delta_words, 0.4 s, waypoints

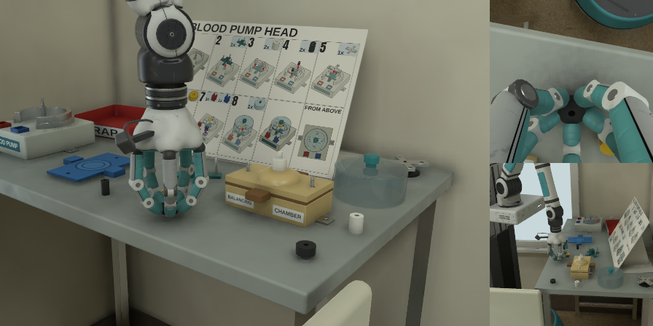R -108 311 772, 1 100 0, -17 1 98, 20, tips 0 -17 146, 17 -5 147, 11 15 146, -10 15 145, -17 -6 146. Base. Camera 337, 1 30 95, 100 -2 0

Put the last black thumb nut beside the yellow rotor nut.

R down 6 open 1t500499500i501500500m500501500r500500499l499500499 B500500500
